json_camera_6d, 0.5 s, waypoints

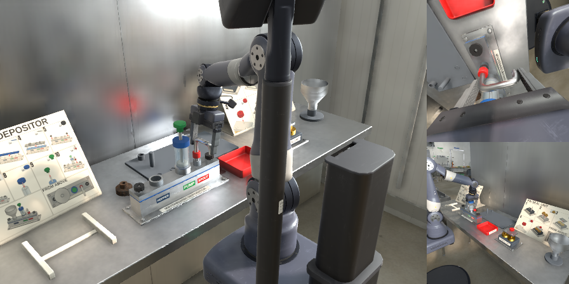R -31 11 1272, -11 94 32, 67 31 -67, 87. Base. Camera 1647, -2 -89 -45
{"arm": {"position": [-0.031, 0.011, 1.272], "rotation": [0.731, -0.142, 0.668, 0.674, 0.309, -0.672], "gripper": 0.087}, "base": [0.000, 0.000, 0.000]}

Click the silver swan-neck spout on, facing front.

{"arm": {"position": [-0.031, 0.024, 1.278], "rotation": [0.730, -0.141, 0.669, 0.674, 0.310, -0.671], "gripper": 0.077}, "base": [0.000, 0.000, 0.000]}
